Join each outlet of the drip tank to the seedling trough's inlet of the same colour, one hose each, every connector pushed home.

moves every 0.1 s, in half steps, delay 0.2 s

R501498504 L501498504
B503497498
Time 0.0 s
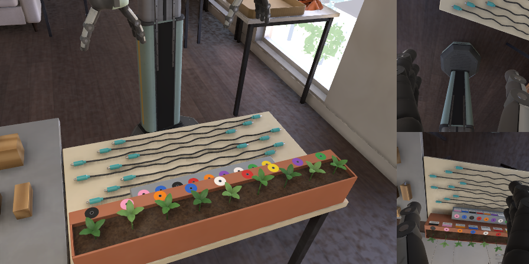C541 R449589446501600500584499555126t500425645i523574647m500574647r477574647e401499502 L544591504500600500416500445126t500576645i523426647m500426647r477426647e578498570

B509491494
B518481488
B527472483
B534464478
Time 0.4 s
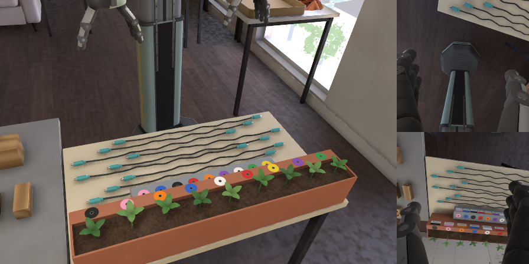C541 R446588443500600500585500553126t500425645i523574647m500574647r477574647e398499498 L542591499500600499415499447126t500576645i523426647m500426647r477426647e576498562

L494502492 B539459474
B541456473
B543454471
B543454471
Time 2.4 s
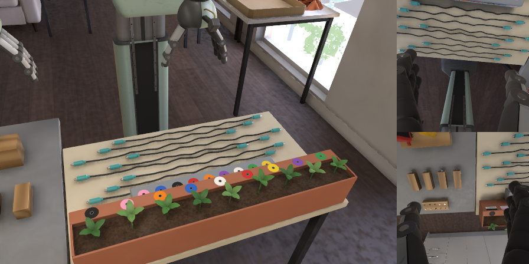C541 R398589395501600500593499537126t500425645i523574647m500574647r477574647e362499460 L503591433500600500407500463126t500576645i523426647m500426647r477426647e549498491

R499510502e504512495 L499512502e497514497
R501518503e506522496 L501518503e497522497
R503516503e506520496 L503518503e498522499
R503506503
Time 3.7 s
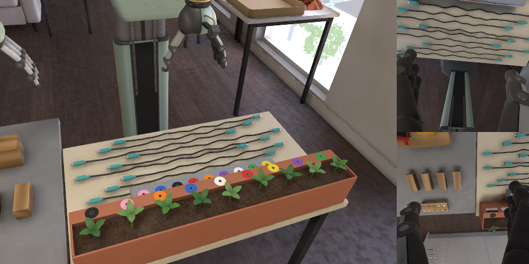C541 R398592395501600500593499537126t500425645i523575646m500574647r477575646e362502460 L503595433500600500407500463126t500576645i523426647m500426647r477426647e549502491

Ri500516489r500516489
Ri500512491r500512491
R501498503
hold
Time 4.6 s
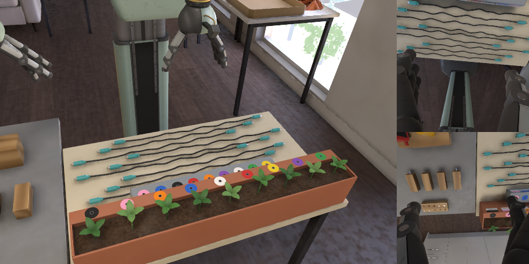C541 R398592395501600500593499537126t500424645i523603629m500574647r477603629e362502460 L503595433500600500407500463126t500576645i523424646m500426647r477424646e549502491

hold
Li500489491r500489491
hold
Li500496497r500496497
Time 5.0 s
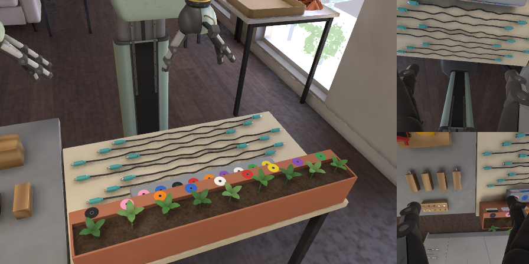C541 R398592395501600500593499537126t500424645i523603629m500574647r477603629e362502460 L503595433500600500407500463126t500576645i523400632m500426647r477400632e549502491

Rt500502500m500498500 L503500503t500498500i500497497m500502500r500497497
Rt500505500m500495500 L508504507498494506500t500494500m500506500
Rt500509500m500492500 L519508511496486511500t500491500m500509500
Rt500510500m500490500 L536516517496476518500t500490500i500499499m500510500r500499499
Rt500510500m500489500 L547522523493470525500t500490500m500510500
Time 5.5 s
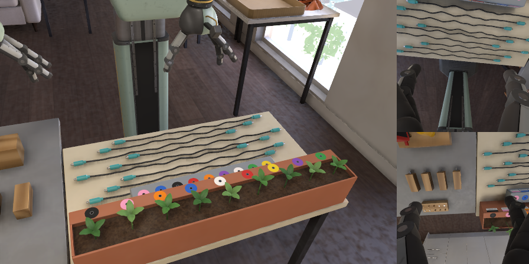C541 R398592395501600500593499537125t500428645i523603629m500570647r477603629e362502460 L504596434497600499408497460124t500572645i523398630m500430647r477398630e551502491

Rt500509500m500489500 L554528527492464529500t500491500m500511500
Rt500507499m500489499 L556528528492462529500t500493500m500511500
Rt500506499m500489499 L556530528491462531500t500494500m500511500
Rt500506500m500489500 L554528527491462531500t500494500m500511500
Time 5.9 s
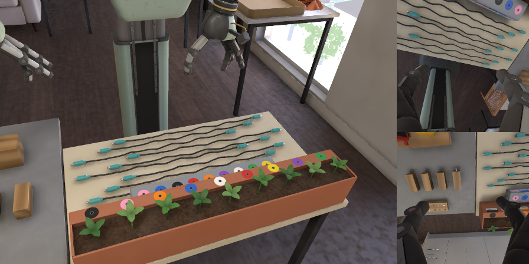C541 R398592395501600500593499537100t500439646i523603629m500557647r477603629e362502460 L514601438480598491422479440100t500561646i523398629m500443647r477398629e572511499

Rt500507500m500489496 L554528527491462531500t500493500m500511500
Rt500508500m500489492 L554530527491462531500t500492499m500511500
Rt500509500m500489488 L555532530491462531500t500492499m500512500
Rt500509498m500490488 L553530529491462531500t500491500m500512500e549568608
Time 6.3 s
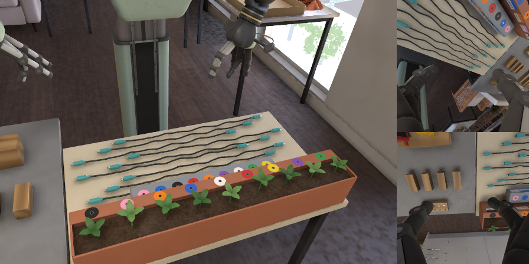C541 R398592395501600500593499537080t500445645i523603629m500543645r477603629e362502460 L525608443463590476450459424081t500555646i523398629m500456647r477398629e593526518

Rt500509495m500490491 L552530527491462531500t500491500m500512500
Rt500509492m500489496 L552530527491462531500t500491500m500512500
Rt500509489m500490498 L552530527492462529500t500491500m500511500
Rt500510487m500494499 L552530527492462529500t500491500m500506500
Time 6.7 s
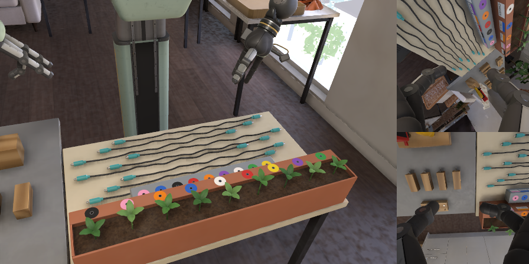C541 R398592395501600500593499537056t500456643i523603629m500530631r477603629e362502460 L536614449453577458485446418058t500545645i523398629m500469647r477398629e604542542

Rt500510491m500495500 L548528527492464529500t500490500m500504500
Rt500509495m500497500 L542526525493468527500t500489500
Rt500507498 L532520518495476520500t500488500
Rt500506500 L519512511496486511500t500499499m500503499
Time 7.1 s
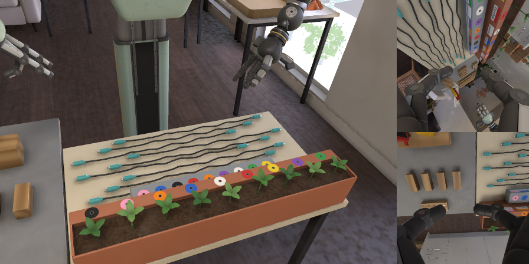C541 R398592395501600500593499537036t500468630i523603629m500522631r477603629e362502460 L547621454452564440520441422040t500536645i523398629m500477647r477398629e605555565

Rt500506500 L509504505498492506500t500492497i500503502m500514495r500503502
Rt500503500i500499500m500498499r500499500 Lt500498500i500499500m500500499r500499500
Rt500505498i500497503m500492496r500497503 Lt500496500m500497501
Rt500502500i500501500m500500501r500501500 Lt500497501
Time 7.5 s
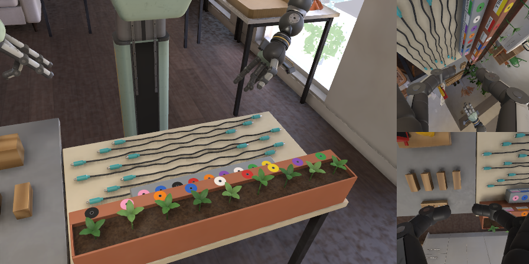C541 R398592395501600500593499537027t500475629i523603629m500520631r477603629e362502460 L551623456453558434533442426026t500528644i523399630m500485645r477399630e603559575

Rt500501500i500501500m500498500r500501500 Lt500499500m500500501
Rt500501501i500501499m500504502r500501499 Lt500491497i500504504m500514495r500504504
R499498504 L497498501t500499500i500501500m500499500r500501500
Lt500499501
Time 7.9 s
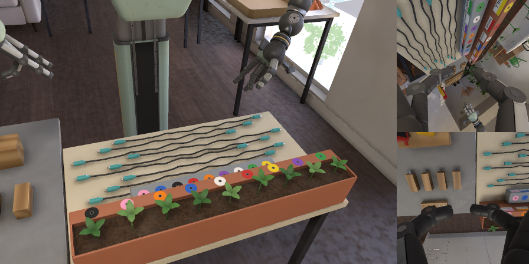C541 R398592395501600500593499537022t500477628i523602630m500517630r477602630e362502460 L551623456453558434533442426027t500525645i523397629m500480646r477397629e603559575

R497498503 L497496501i500498498r500498498
hold
Li500499500r500499500
hold
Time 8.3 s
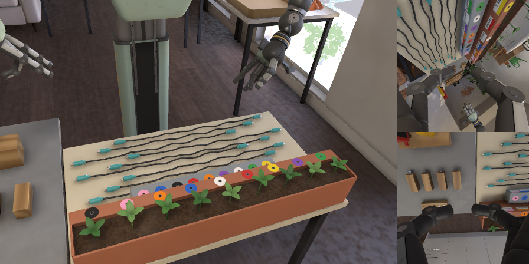C541 R398592396501600500593499537024t500478629i523603629m500520630r477603629e362502460 L551623456453558434533442426026t500523645i523397629m500479646r477397629e603559575

hold
R495498502
R486500504
R477502505498502499500
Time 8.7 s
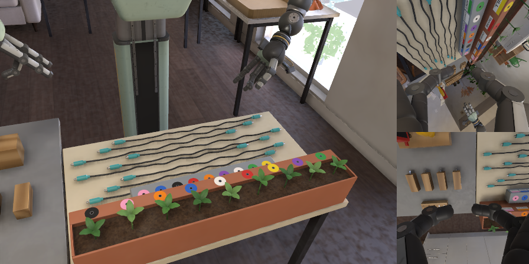C541 R398592396501600500593499537024t500478629i523603629m500520630r477603629e362502460 L551623456453558434533442426027t500523645i523397629m500479646r477397629e603559575

R470504506498504499500
R463504508498504499500
R456508510497504497500e476508521
R453512513497504497500e470510525
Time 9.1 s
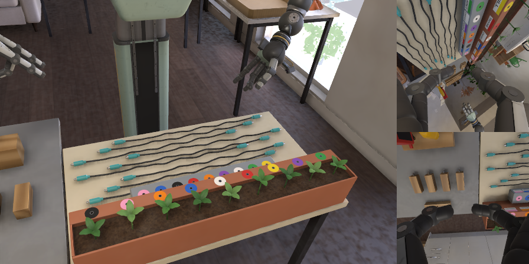C541 R393593396501600499594499535024t500478629i523603629m500520630r477603629e359503462 L551623456453558434533442426027t500523645i523398629m500479646r477398629e603559575

R449516518499504497500e468514525
R446522521499504497500e464520525
R447528524498502495500e460528528 L499500502
R450534527498502493500
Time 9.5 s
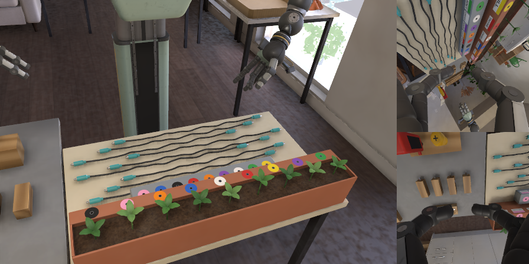C541 R382596399504600498595497532024t500478629i523603629m500520630r477603629e352506467 L551623456453558434533442426027t500523645i523398629m500479646r477398629e603559575

R454542528500502494500
R462550531500500494500
R473558535501498492500
R485564537501494490500e463554521
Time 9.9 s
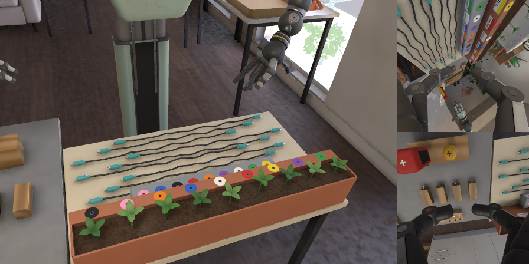C541 R372604404509600497595493531024t500478629i523603629m500520630r477603629e342514474 L551623456453558434532442426027t500523645i523398629m500479646r477398629e603559575

R497568537503492491500e466562513
R511572536503490491500e469568508
R525576536502486488500e472572507
R539574535503482486500e479574499
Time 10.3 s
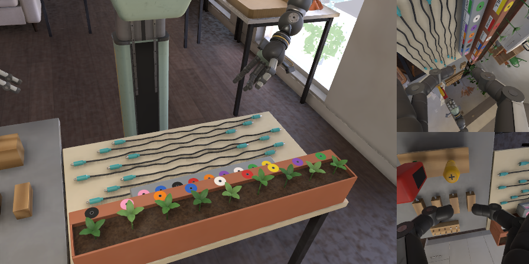C541 R369619411516599499592485535024t500478629i523603629m500520630r477603629e333525479 L551623456453558434532442426027t500523645i523398629m500479646r477398629e603559575

R554574534503478486500e488576487
R567572532502474488500e492578480
R576564531500472489500e500574475
R583558529498468489500e504570470
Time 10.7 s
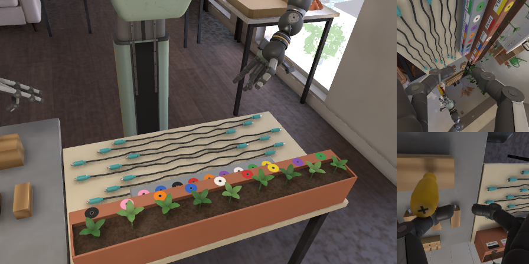C541 R381638419527596505583474550024t500478629i523603629m500520630r477603629e328545477 L551623456453558434532442426027t500523645i523398629m500479646r477398629e603559575

R590552527497464490500
R594544529496464492500
R594538529496462492500e524550451
R588528527494460494500e529538447
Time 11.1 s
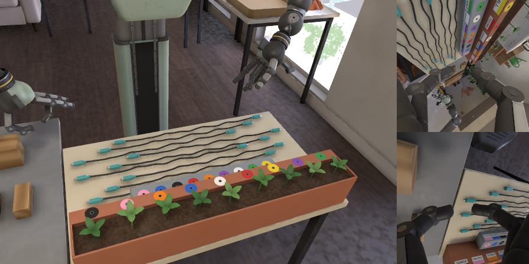C541 R400650426531594511565470569024t500478629i523603629m500520630r477603629e331559470 L551623456453558434533442426027t500523645i523398629m500479646r477398629e603559575

R582522525491458497500e534528446
R575518527490458499500e540520442
R563514524491458501500e541514444
R557510520489458502500e543506445
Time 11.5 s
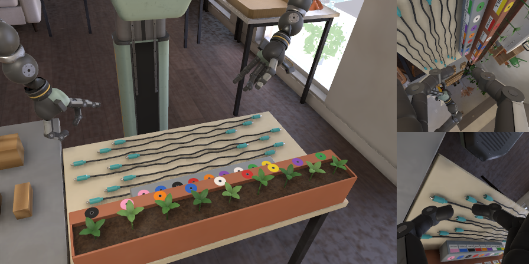C541 R417655431530594515543472586024t500478629i523603629m500520630r477603629e336565461 L551623456453558434533442426027t500523645i523398629m500479646r477398629e603559575

R546508518488460504500e544498448
R539504516487462506500e540488453
R530502513487462506500e541482455
R520500509487466508500e540476459
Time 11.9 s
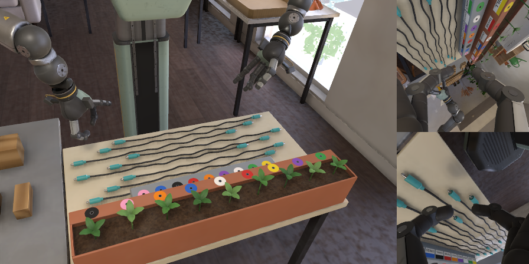C541 R428657435523596516515480597024t500478629i523603629m500520630r477603629e345566450 L551623456453558434533442426027t500523645i523398629m500479646r477398629e603559575

R511498506488468509500e538478465
R506498502488470511500e535472468
R500498500488472511500e536472470
R497496497488476509500e530474475
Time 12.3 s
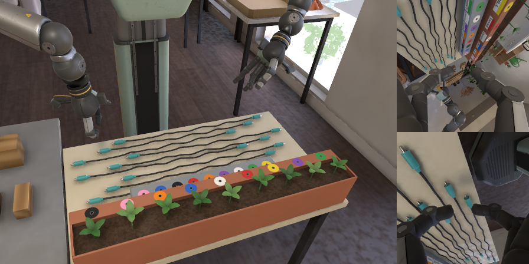C541 R432658436514598512490490599024t500478629i523603629m500520630r477603629e354562441 L551623456453558434533442426027t500523645i523398629m500479646r477398629e603559575

R495494496490480509500e528472480
R493494495490482509500e523474483
R491496495493484508500e522480486
R491496495494488506500e519482490
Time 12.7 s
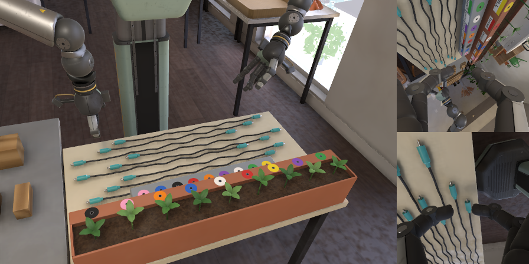C541 R431657435504600504472498596024t500478629i523603629m500520630r477603629e362554435 L551623456453558434533442426027t500523645i523398629m500479646r477398629e603559575

R492496497494490504500e518484491
R494496498497494503500
R496498499499496502500
R498498499499498502500
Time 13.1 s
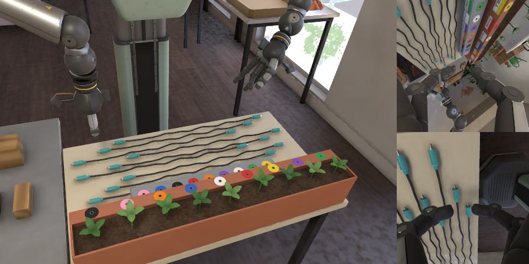C541 R430657434501600501465500594024t500478629i523603629m500520630r477603629e364551434 L551623456453558434533442426027t500523645i523398629m500479646r477398629e603559575

hold
hold
R511502510 L499498502496504499500
R527504520 L499498504492508497500
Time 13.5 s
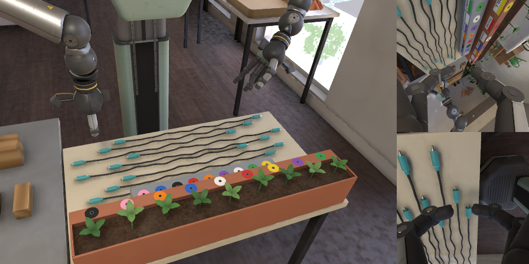C541 R430657434500600500464500593024t500478629i523603629m500520630r477603629e365551433 L551623456453558434533442426027t500523645i523398629m500479646r477398629e603559575

R546512531 L499500504489514496500
R557522537499500497500e569510467 L498500506485520495500
R550534532e568520471 L498500506482524491500
R534544525 L500500506480526491500
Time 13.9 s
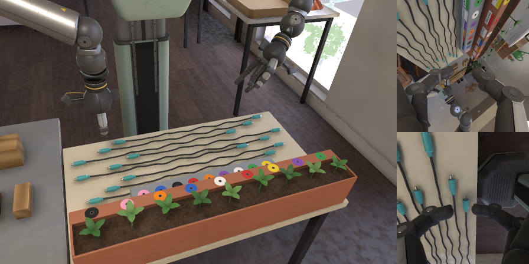C541 R437659439500600500464500593024t500478629i523603629m500520630r477603629e372552430 L551623456449555434525436427027t500523645i523398629m500479646r477398629e603559575

R516542514 L496498505477528492500
R502532505 L496498505477526492500
R497516501 L496498505480526491500
R497504501 L497498503480526491500
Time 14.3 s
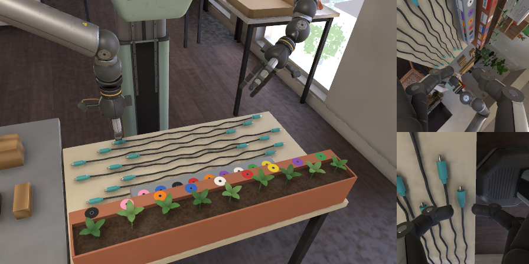C541 R444667443500600500464500593024t500478629i523603629m500520630r477603629e383557426 L550623457440549437507424435027t500523645i523398629m500479646r477398629e603560575

L499500504480526491500
L499500504483522494500
L499498504487516495500
L497498503491510497500
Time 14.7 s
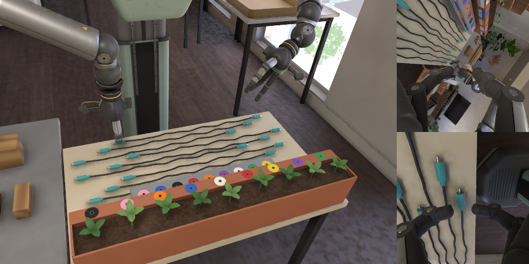C541 R444669443500600500464500593024t500478629i523603629m500520630r477603629e383559425 L550623458432545442490416447027t500523645i523398629m500479646r477398629e603559572

L497498503496506499500
hold
hold
hold
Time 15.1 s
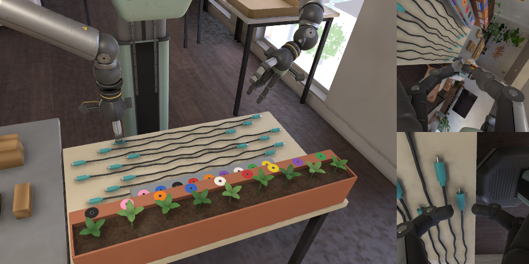C541 R444669443500600500464500593024t500478629i523603629m500520630r477603629e383559426 L550623459429543445485413453027t500523645i523398629m500479646r477398629e604559571

hold
R498500499
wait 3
R497508501500502500500
R497516501
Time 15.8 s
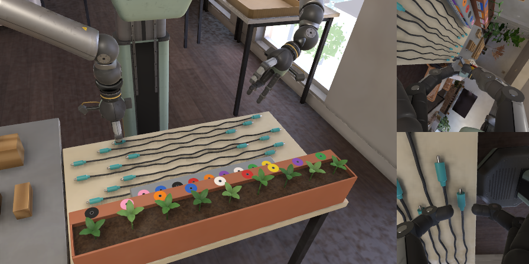C541 R444669443500600500464500593024t500478629i523603629m500520630r477603629e383559426 L550623458429543445485413453027t500523645i523398629m500479646r477398629e604559571

R496518499500502500500
R496518499500502500500
hold
R499502502
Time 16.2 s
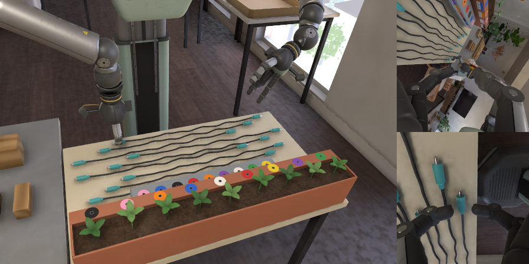C541 R443672442500600500465500594024t500478629i523603629m500520630r477603629e383562426 L550623458429543445485413453027t500523645i523398629m500479646r477398629e604559571

hold
hold
R497500501
R497504501
R497508501
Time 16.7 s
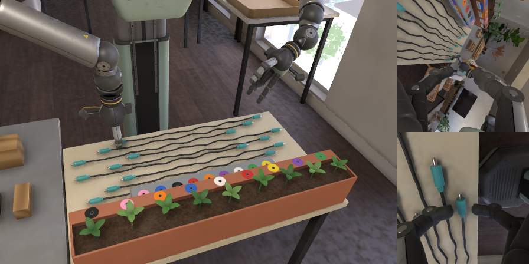C541 R443673442500600500465500594024t500478629i523603629m500520630r477603629e383562425 L550623459429543445485413453027t500523645i523398629m500479646r477398629e604559571

R500510500
R500508500
R497508501
R497508503
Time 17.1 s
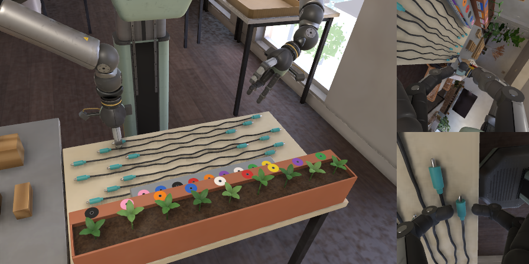C541 R443675442500600500465500594024t500478629i523603629m500520630r477603629e384563425 L550623459429543445485413453027t500523645i523398629m500479646r477398629e604559571

R497508501
R497508501
R497510501
R499510502
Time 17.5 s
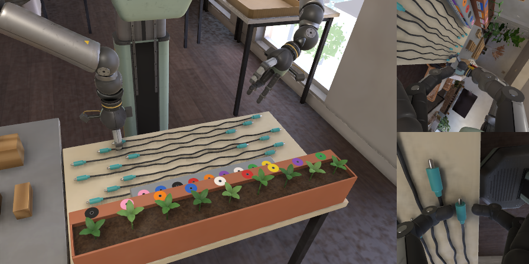C541 R443677442500600500465500594024t500478629i523603629m500520630r477603629e384564425 L550623459429543445485413453027t500523645i523398629m500479646r477398629e604559571

R497496501
hold
hold
Rt500500501
